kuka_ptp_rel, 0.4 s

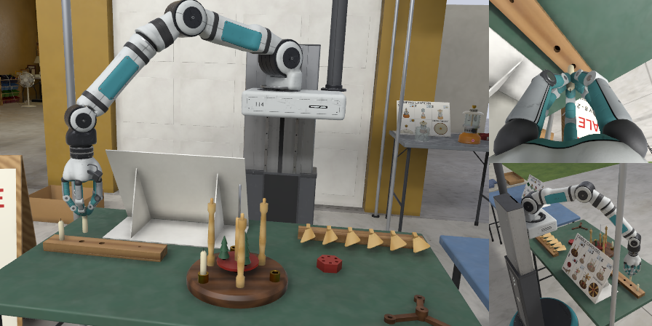R joints 50 68 70 0 42 45, 475 -491 122, 0 0 -100, -8 -100 0, 8, tips 0 -11 146, 11 -4 147, 7 10 146, -7 10 147, -11 -4 147. Torso joints 862. Base. Camera 1560 106 529, -97 -14 -22, -15 99 3

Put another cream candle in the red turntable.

PTP_REL {A1 -6.43, A2 -13.97, A3 16.29, A4 0.31, A5 -2.17, A6 0.67}
GRIP(4.1)
